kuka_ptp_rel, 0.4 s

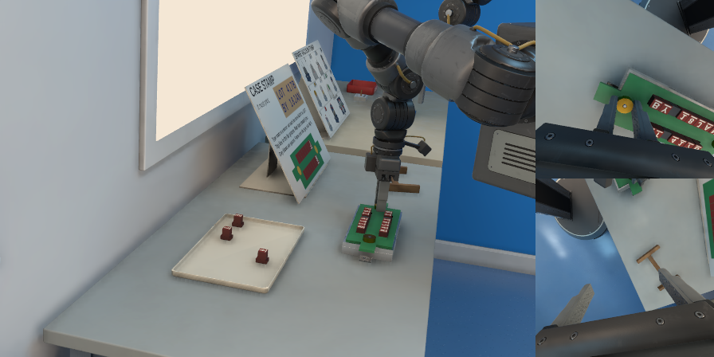R joints 127 30 -112 123 -70 25 70, 439 -200 253, 0 0 -100, 93 37 0, 104. L joints 106 -5 -127 108 -49 4 -116, 425 23 42, 0 1 -100, -70 71 0, 24. Torso joints 769. Camera -448 1227 561, 68 -66 -31, -68 -73 7

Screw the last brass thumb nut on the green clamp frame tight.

R: PTP_REL {A1 0.03, A2 0.00, A3 0.03, A4 0.05, A5 0.00, A6 0.02, A7 0.06}
L: PTP_REL {A1 0.18, A2 0.00, A3 -0.25, A4 0.05, A5 0.38, A6 0.03, A7 -3.53}
L: GRIP(34.0)
